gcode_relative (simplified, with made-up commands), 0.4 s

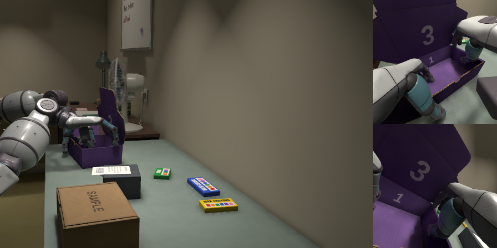R 670 -195 78, 39 -36 -85, 75 -42 52, 53, tips 21 20 153, 31 91 155, 6 96 154. L 646 -18 27, -26 -32 -91, -88 46 9, 58, tips 21 -3 153, 22 -109 155, 8 -54 93. Base. Camera 11 -1363 416, 67 72 -18, 74 -67 4

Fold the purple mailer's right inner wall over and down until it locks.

T1 G91 G1 X-0.1 Y0.0 Z1.8 A0.0 B0.0 C0.0 S35.4
T1 M100 (index) -0.9 3.8 -0.6
T2 G91 G1 X-0.1 Y-0.4 Z2.1 A0.0 B0.0 C0.0 S64.8
T2 M100 (index) -0.8 -3.3 -0.9
